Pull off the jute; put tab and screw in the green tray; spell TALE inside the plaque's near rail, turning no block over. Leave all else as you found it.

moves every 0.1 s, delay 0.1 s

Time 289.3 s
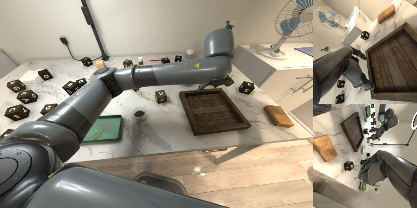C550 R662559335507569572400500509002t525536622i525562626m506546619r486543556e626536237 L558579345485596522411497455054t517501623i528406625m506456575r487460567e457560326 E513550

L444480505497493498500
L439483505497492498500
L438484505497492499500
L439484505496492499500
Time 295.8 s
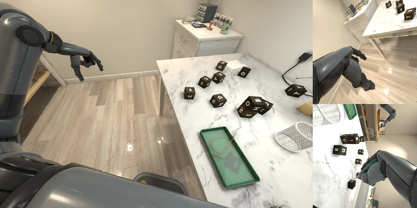C550 R662559335507569572400500509002t525536622i525562626m506546619r486543556e626536237 L427569355500600500450499413054t517501623i528406625m506456575r487460567e383580275 E513550

R501505501t498508497i499488496m500504502 B500500500
R502514503501499500500t497507498i499489497m500505503
R504528506502498500500t497505498
R506539509503498500500t497504499i499489497m500506504
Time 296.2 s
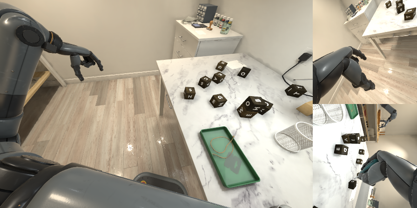C550 R663566337506568573400500508002t524536622i525563626m506546619r486543556e627538239 L427569355500600500450500413054t517501623i528406625m506456575r487460567e384580276 E513550

R507545510503498500500t496504499i499490497
R507546510503497500500t496503499e499525518
R506543509503497499500e499528518
R505539508502498499500e497528516
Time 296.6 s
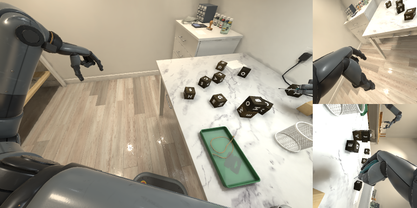C550 R666585341503564577400500503003t523535623i525563626m506546620r486543556e626548246 L427568355500600500450499413054t517501623i528406625m506456575r487460567e383580276 E513550

R504530505m500506503r500499501e498519513
R502523502501500500500
R500516499
R500513498
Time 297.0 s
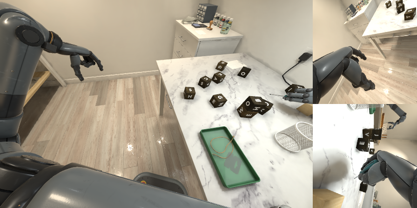C550 R667597342502563578400500503003t523535623i525563626m506546620r487542557e626555250 L427569355500600500450500413054t517501623i528406625m506456575r487460567e383580275 E513550

R500510497t497503499
R500509496
R500508495e501507493
R500508496m500507504r500500501
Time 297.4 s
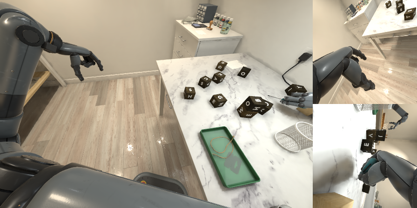C550 R667601341502563578400500503004t523534623i525563626m506546619r487542557e626557248 L427569355500600500450500413054t517501623i528406625m506456575r487460567e384580276 E513550

R500510496
R500509496
R500509497
R500508497
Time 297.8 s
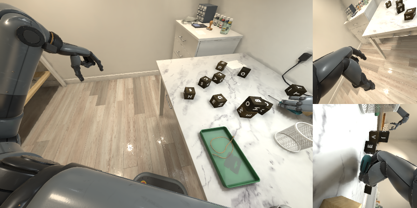C550 R667605339502563578400500503005t520533623i525562626m506548620r487542558e626559247 L427569355500600500450499413054t517501623i528406625m506456575r487460567e383580275 E513550

R500506498i499492497m500503502
R500503499
Ri499492498
hold
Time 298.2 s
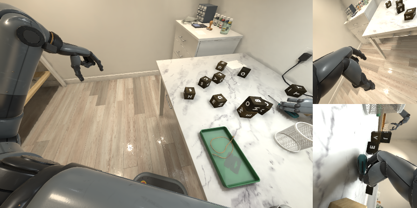C550 R667607339502563578400500503005t520533623i525562626m506548620r487542558e626560246 L427569355500600500450499413054t517501623i528406625m506456575r487460567e383580275 E513550

hold
R500501500
R500503500
R500504500
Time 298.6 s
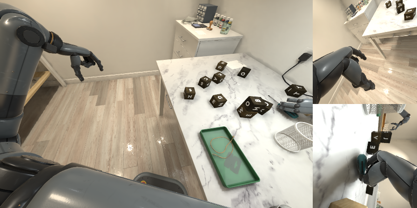C550 R667607339502563578400500503005t520533623i525562626m506548620r487542558e626560247 L427569355500600500450500413054t517501623i528406625m506456575r487460567e384580276 E513550

R500500500t501505499
Rt501506499m500502502r500500499
Ri499491497
hold
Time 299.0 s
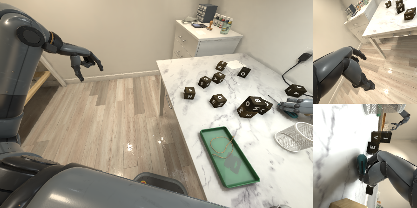C550 R667607339502563578400500503005t520533623i525562626m506548620r487542557e626560246 L427569355500600500450499413054t517501623i528406625m506456575r487460567e383580275 E513550

hold
hold
Rt501505498i499493498m500502501
Rt500502499i500497499m500501500
Rt500499500i500501500
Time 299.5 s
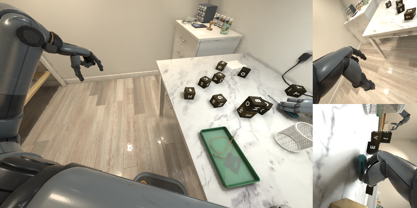C550 R667607339502563578400500503005t520533623i525562626m506547620r487542557e626560246 L427569355500600500450500413054t517501623i528406625m506456575r487460567e384580275 E513550

Ri500501500
Rt500498500i500502500m500503501
Rt500498500i500502500m500504501
Rt500497500i500503500m500505501
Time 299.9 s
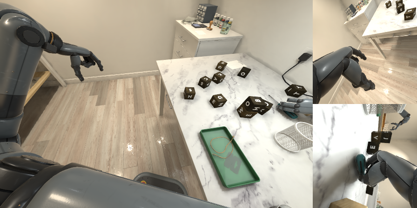C550 R667607339502563578400500503009t520531623i525564626m506549620r487542557e626560246 L427569355500600500450500413054t517501623i528406625m506456575r487460567e384580275 E513550

Rt500499500i500503500
Rt500501500m500503501
Rm500501500
Ri500502500
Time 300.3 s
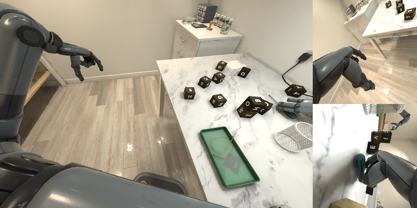C550 R667607339502563578400500503013t520530623i525566626m506553621r487542557e626560246 L427569355500600500450500413054t517501623i528406625m506456575r487460567e384580275 E513550

Rm500499500
Ri500502500m500500501
Rt499494500i501508499m500512502r500499504
Rt498492500i501509498m500517503r500498506
Rt497493500i501505499m500519503r500498506
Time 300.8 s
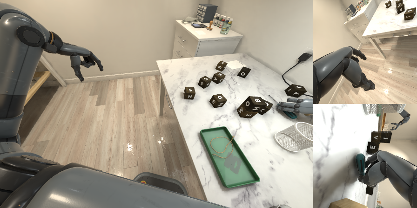C550 R667607339502563578400500503016t520529623i525569625m506555621r487542558e626560247 L427569355500600500450500413054t517501623i528406625m506456575r487460567e384580275 E513550

Ri500499500m500516503r500499505
Rm500512502
Ri500497500r500500502
Rm500497500
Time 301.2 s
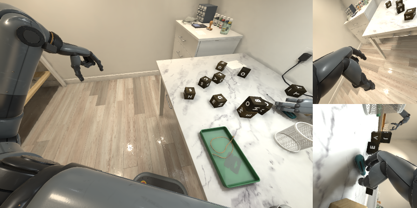C550 R667607339502563578400500503036t517523623i526572625m506577625r487540565e626560246 L427569355500600500450499413054t517501623i528406625m506456575r487460567e383580275 E513550

Ri500499500m500494500
Ri500499500r500500501
Ri500499500m500497500
Ri500499500
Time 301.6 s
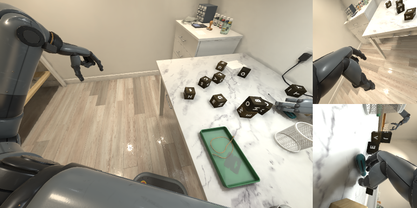C550 R667607339502563578400500503033t517522623i526571625m506572625r487540567e626560246 L427569355500600500450500413054t517501623i528406625m506456575r487460567e383580275 E513550

R500498500
R500495500
R500488500
R500481499
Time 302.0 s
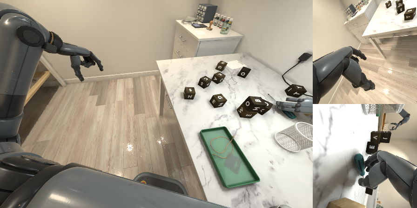C550 R667605339502563578400500503032t517522623i526571625m506571625r487540567e626559246 L427569355500600500450499413054t517501623i528406625m506456575r487460567e383580275 E513550

R498470497
R495459496
R493450494i500501500
R492447493e502475484
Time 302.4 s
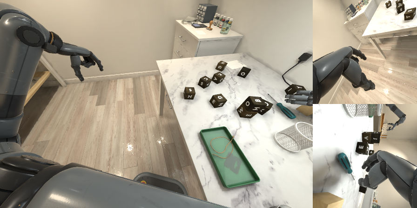C550 R665591338502563578400500503032t517522623i526571625m506571625r487540567e627555242 L427569355500600500450499413054t517501623i528406625m506456575r487460567e383580275 E513550

R494457494
R497474496
R498489499
R500496500
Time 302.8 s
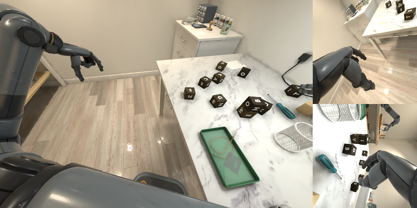C550 R663575335503563578400500503033t517522623i526571625m506571625r487540567e628547236 L427569355500600500450500413054t517501623i528406625m506456575r487460567e384580275 E513550

hold
hold
hold
Rt500498501i500503501m500498499
Rt499488502i501513503m500486490
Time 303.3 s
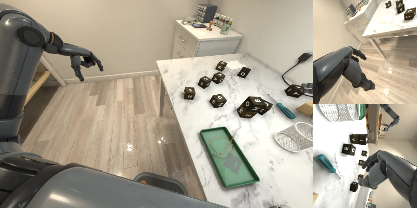C550 R663575335502563578400500503033t517522624i526572625m506571625r487540567e628547236 L427569355500600500450499413054t517501623i528406625m506456575r487460567e383580275 E513550

Rt500476501i503525501m500478475
Rt500471498i502527498m500477459
Rt501477496i502519496m500488468
Rm500499481
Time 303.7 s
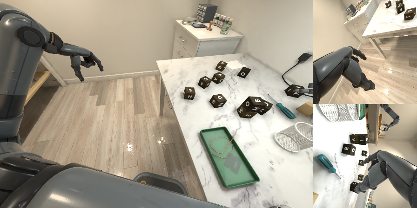C550 R663575335502563578400500503065t517492623i529603625m506544584r487540567e628547236 L427569355500600500450500413054t517501623i528406625m506456575r487460567e383580275 E513550

Rm500500491
hold
hold
hold
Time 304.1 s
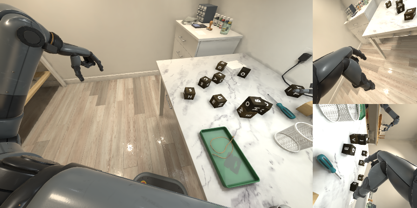C550 R663575335502563578400500503069t517487622i529601625m506544575r487540567e628547236 L427569355500600500450499413054t517501623i528406625m506456575r487460567e383580275 E513550

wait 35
R497498501498504502500t500505502i500501500
R494495504496509504500t500514502i500496500
R488489508493517508500t500517499i499490500
R483484511490524512500t500513496i499489499
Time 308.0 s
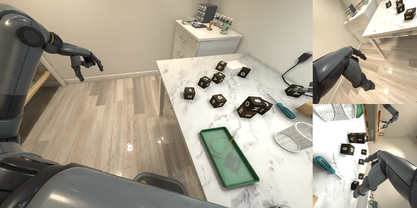C550 R662573337507566575401496513058t517497624i528598625m506544575r487540567e628544232 L427569355500600500450499413054t517501623i528406625m506456575r487460567e383580275 E513550

R481481512488528514500t500510490i499490494
R481480514487530514500t500512486i499489486
R480480515487531514500t500511489i500489486
R481481515487530515500t500510494i499490491
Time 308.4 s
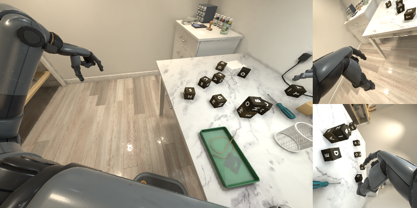C550 R654566342519582554418483554032t517514611i527581615m506544575r487540567e627536227 L427569355500600500450499413054t517501623i528406625m506456575r487460567e384580275 E513550

R482481515487530515500t500509498i499490497
R481480516487531514500t500510499i499491499
R482481516488530513500
R482481515488530514500i500495500
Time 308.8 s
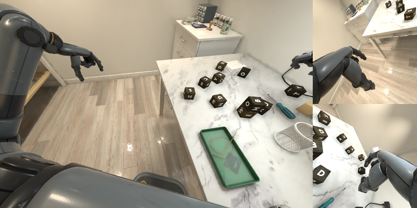C550 R646558347518594528455483588014t517526607i526569609m506544575r487540567e627536232 L427569355500600500450499413054t517501623i528406625m506456575r487460567e383580275 E513550

R481484513489531513500t500495500i500497499m500500499r500500499
R479488510490532512500t500503498i499490496m500500497r500500498e497496520
R476494505493533510500t499500500i500499500m500499500r500501500
R472500501496533508500t500502500i500501501m500500501r500500501
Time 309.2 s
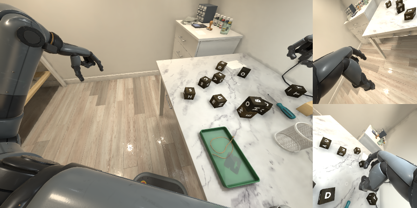C550 R637552351507600506502494600008t517528607i525561607m506544573r487540566e626535240 L427569355500600500450499413054t517501623i528406625m506456575r487460567e383580275 E513550

R469509495498534506500t501503499i500498499m500500501r500501500
R466514491500535504500t500501501i500501501r500500501
R464517488501536502500
R463518488502536502500
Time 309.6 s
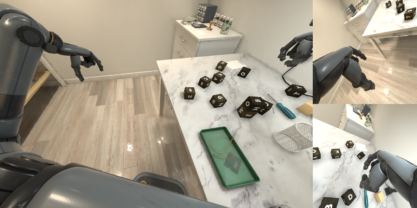C550 R625555349501600502546498589006t518530607i525561608m506544575r487541566e626535240 L427569355500600500450499413054t517501623i528406625m506456575r487460567e383580275 E513550

R462519488502536502500i500501500
R463519488501536501500
R463519488501536501500e493507533
R463519488501536502500e489499535
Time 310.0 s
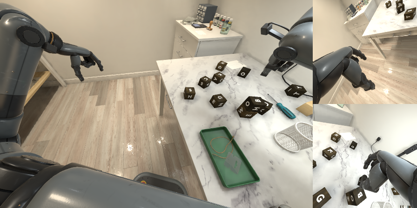C550 R606564343500600506589497546009t517529608i526564609m506544575r487540567e624539251 L427569355500600500450499413054t517501623i528406625m506456575r487460567e383580276 E513550

R463517489501534502500e486489533
R465517489501532501500e482474529
R475513491500525501500e484472519
R486506494499516501500e488480512
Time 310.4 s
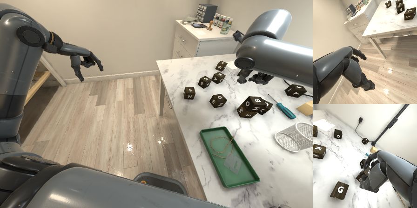C550 R591572339502600509600498499009t517529608i526564609m506544575r487540567e618530262 L427569355500600500450499413054t517501623i528406625m506456575r487460567e384580275 E513550

R494503497499508501500e494490506
hold
hold
hold
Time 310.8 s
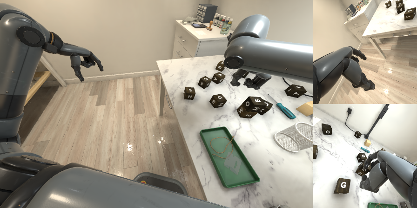C550 R589573338502600508599499489009t517529608i526564609m506544575r487540567e616528263 L427569355500600500450499413054t517501623i528406625m506456575r487460567e383580275 E513550

hold
B500500497
B500500490
B500500482
B500500474
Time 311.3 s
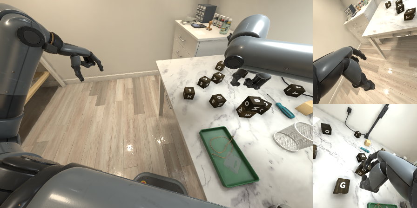C550 R589573338502600508599499489009t517529608i526564609m506544575r487540567e617528262 L427569355500600500450500413054t517501623i528406625m506456575r487460567e384580276 E513550

R501500499 B500500467
R501500499 L501500500 B500500460
B500500454
L501499500 B500500448
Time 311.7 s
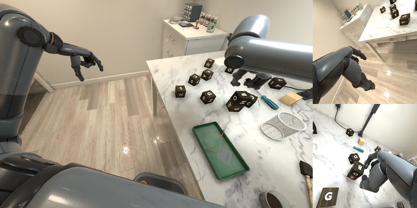C550 R589573337502600508599499489009t517529608i526564609m506544575r487540567e617528261 L427569355500600500450500413054t517501623i528406625m506456575r487460567e385580278 E513550

B500500443
R501500499 L501500500 B500500438
B500500433
B500500428
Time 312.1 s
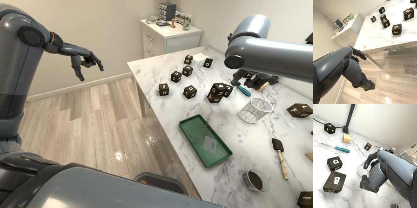C550 R589573337502600508599499489009t517529608i526564609m506544575r487540567e617528263 L427569355500600499450499413054t517501623i528406625m506456575r487460567e384580275 E513550

B500500424
B500500421
L501499500 B500500419
B500500417
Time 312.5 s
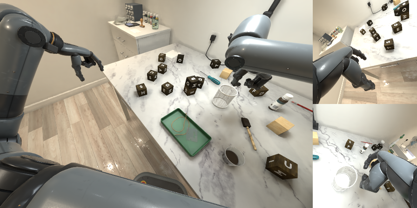C550 R589574337501600508599499489009t517529608i526564609m506544575r487540567e618528259 L427569355500600499450499413054t517501623i528406625m506456575r487460567e385580279 E513550

L500500500 B500500416
B500500415
B500500415
B500500417
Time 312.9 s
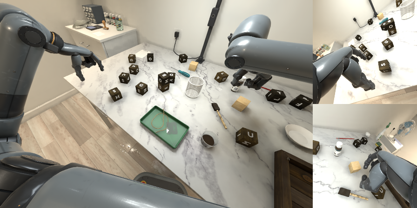C550 R589574337501600508599499489009t517529608i526564609m506544575r487540567e618528259 L427569355500600499450499413054t517501623i528406625m506456575r487460567e385580279 E513550

B500500418
B500500421
B500500424
B500500427
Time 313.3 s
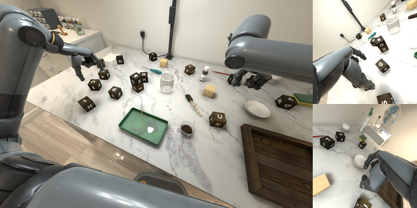C550 R589574337501600508599500489009t517529608i526564609m506544575r487540567e618528259 L427569355500600499450499413054t517501623i528406625m506456575r487460567e385580279 E513550

B500500432
B500500437
B500500443
B500500448
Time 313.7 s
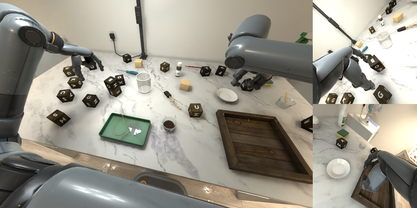C550 R589574337501600508599500489009t517529608i526564609m506544575r487540567e617528260 L427569355500600499450499413054t517501623i528406625m506456575r487460567e385580278 E513550

L499500499 B500500454
B500500461
B500500468
R499500501 L499500500 B500500475
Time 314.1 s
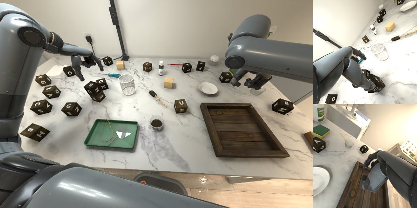C550 R589574337501600508599500489009t517529608i526564609m506544575r487540567e617528262 L427569355500600500450499413054t517501623i528406625m506456575r487460567e384580277 E513550

B500500482
R499500501 L499500499 B500500490
L499500499
hold
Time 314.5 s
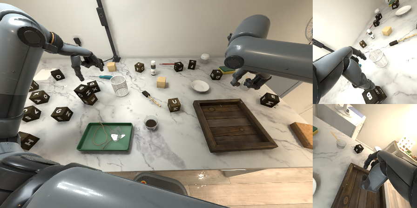C550 R589574338501600508599500489009t517529608i526564609m506544575r487540567e616528263 L427569355500600500450499413054t517501623i528406625m506456575r487460567e383580275 E513550

hold
hold
R500505500i500499500
R499513500e499497500
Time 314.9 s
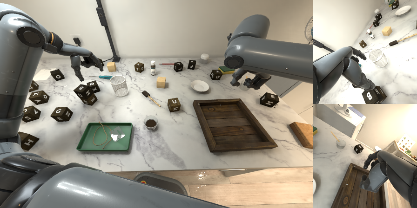C550 R589574338501600508599499489009t517529608i526564609m506544575r487540567e616528263 L427569355500600500450499413054t517501623i528406625m506456575r487460567e384580275 E513550

R498526500501499500500e498495500
R497535500e499498501
R496542499501499500500e499506505
R496543499501499500500e500512507
